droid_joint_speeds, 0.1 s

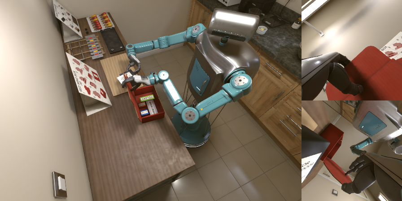R joints 49 39 -33 59 139 -85 -170, 557 -212 1067, 63 77 -11, -76 64 14, 50, tips 15 14 124, 21 79 126, 4 79 125. L joints 63 10 -69 98 -26 -79 73, 613 -6 1150, 79 0 -61, -61 0 -79, 62, tips 15 -8 124, 21 -85 125, 4 -85 125. Torso joints 365. Base. Camera 642 615 1897, -15 -54 -83, -96 28 -1

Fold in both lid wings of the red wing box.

[0.01, 0.00, 0.00, 0.00, 0.00, 0.00, 0.01, 0.48, 0.000, 0.000, 0.000, 0.000, 0.000, 0.000, 0.000, 0.000, 0.000, -0.11, 0.10, -0.36, -0.04, -0.83, 0.07, 0.61, 0.35, 0.000, 0.000, 0.000, 0.000, 0.000, 0.000, 0.000, 0.000, 0.000, -0.002, 0.000, 0.000, 0.00]
